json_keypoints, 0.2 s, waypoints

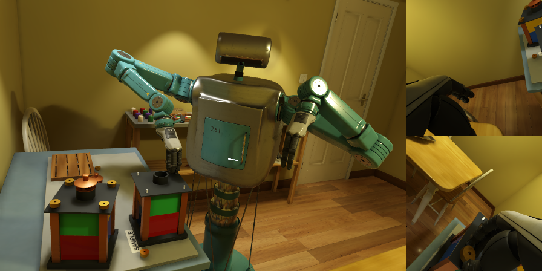R 430 -77 979, 1 0 -100, 63 78 1, 14, tips 11 33 124, 24 64 125, 6 59 124. L 379 285 1100, 0 0 -100, -100 0 0, 96, tips 15 12 123, 21 -106 124, 4 -106 125. Base. Camera 1226 361 1384, -88 -37 -29, -42 90 11
{"right": {"points": [429.2, -77.5, 1098.8, 419.4, -90.4, 978.7, 440.6, -64.2, 978.9], "thumb": [11.5, 32.6, 123.7], "index": [23.6, 63.6, 125.4], "middle": [6.0, 59.0, 124.2]}, "left": {"points": [379.5, 284.9, 1219.9, 321.3, 285.0, 1100.0, 437.3, 284.9, 1099.8], "thumb": [15.1, 12.0, 123.1], "index": [21.2, -105.7, 124.2], "middle": [4.1, -106.2, 125.3]}, "base": [0.0, 0.0, 0.000]}

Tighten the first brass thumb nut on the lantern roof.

{"right": {"points": [427.4, -76.0, 1098.8, 420.1, -82.9, 978.8, 434.3, -68.2, 978.9], "thumb": [25.2, 62.2, 111.7], "index": [20.8, 47.5, 119.5], "middle": [5.5, 48.9, 119.6]}, "left": {"points": [379.3, 285.4, 1219.7, 321.1, 285.4, 1099.8, 437.1, 285.3, 1099.7]}}
